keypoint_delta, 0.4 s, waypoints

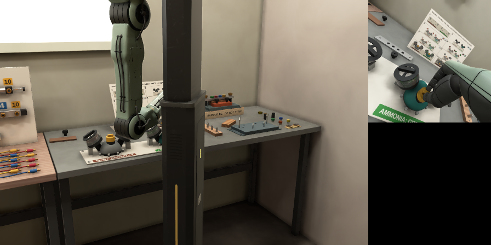R -74 466 1602, 0 100 1, -34 -1 94, 0, tips 20 43 149, 22 69 150, 8 54 76, -13 52 67. Base. Camera 568, 0 27 96, 100 0 0

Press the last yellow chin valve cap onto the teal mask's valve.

R500505500500500498500500498t501509498i501493498m500500501r500500500 B500500500
